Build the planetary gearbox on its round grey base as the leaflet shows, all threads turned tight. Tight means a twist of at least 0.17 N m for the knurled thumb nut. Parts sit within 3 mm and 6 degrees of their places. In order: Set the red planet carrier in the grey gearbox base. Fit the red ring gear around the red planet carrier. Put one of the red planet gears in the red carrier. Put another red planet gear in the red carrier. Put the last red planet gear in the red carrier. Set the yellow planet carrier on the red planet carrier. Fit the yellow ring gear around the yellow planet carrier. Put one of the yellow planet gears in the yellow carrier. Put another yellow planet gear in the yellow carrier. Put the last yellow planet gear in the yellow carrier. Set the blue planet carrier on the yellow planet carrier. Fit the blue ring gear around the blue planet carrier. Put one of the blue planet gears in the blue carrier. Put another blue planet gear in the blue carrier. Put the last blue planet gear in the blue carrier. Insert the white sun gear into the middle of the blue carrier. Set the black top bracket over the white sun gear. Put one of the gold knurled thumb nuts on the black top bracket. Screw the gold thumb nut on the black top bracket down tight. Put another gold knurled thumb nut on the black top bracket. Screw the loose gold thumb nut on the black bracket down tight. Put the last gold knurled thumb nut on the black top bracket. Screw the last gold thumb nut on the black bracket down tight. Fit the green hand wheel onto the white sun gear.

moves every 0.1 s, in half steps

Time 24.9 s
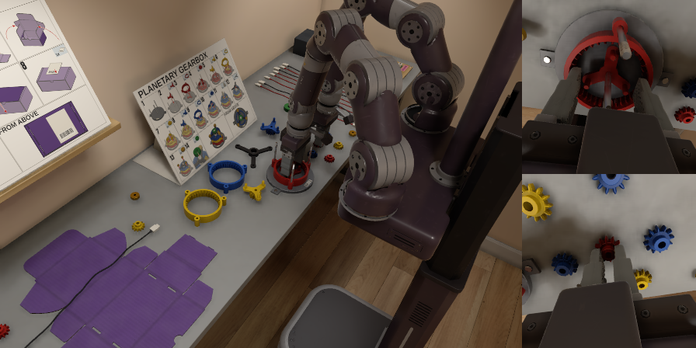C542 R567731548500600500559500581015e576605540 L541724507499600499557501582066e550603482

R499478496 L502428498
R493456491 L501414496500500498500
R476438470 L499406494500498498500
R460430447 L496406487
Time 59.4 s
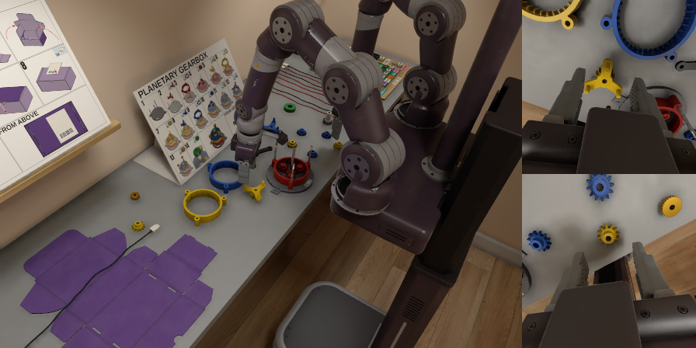C542 R583720546500600500583500555056e589594539 L506717486500600500526500597056e525594467

hold
L502498498500500500500
hold
hold
hold
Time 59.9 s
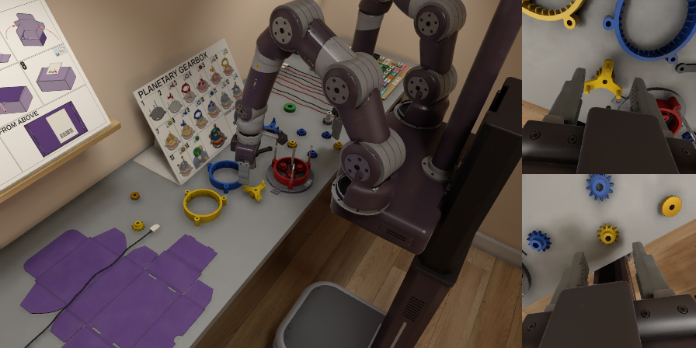C542 R583720546500600500583500555056e589594539 L506717486500600500525500597056e525594467

L498516500500500502466
L498534500
L498540500500502500500
L498536498
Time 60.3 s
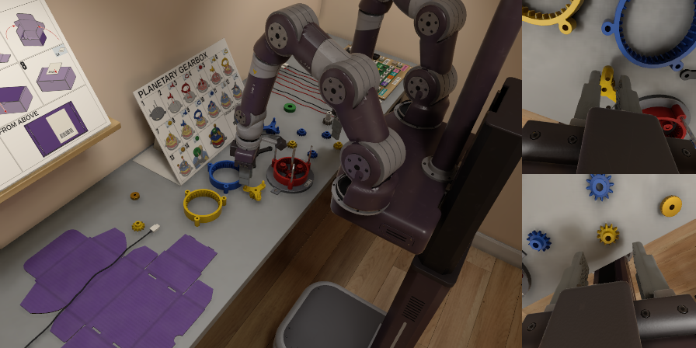C542 R583720546500600500583500555056e589594539 L506721486500600499525501597022e522599469

L500530498
L502526498
L502514498
L500504498502500502478
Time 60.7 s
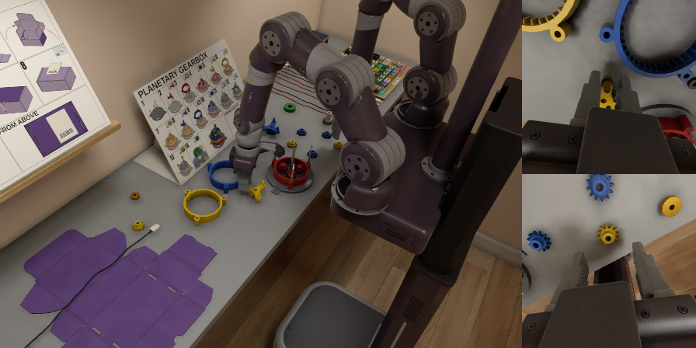C542 R583720546500600500583500555056e589594539 L506728486500600499526500597022e520604471

hold
L502498498500500500500
hold
L500494498
